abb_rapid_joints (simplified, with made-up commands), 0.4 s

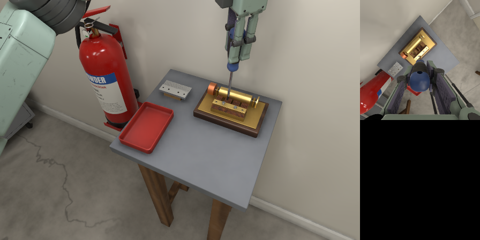R joints 17 114 80 68 70 107 -22, 559 -469 241, 0 0 -100, -93 -38 0, 31. Torso joints 615. Base. Camera 116 -397 547, 62 8 -78, 7 -100 -5
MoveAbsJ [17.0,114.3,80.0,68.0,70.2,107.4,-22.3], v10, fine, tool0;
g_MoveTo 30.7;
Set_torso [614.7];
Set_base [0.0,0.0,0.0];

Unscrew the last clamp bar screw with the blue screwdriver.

MoveAbsJ [19.6,112.3,77.5,65.4,73.7,109.9,33.7], v30, fine, tool0;
g_MoveTo 21.5;
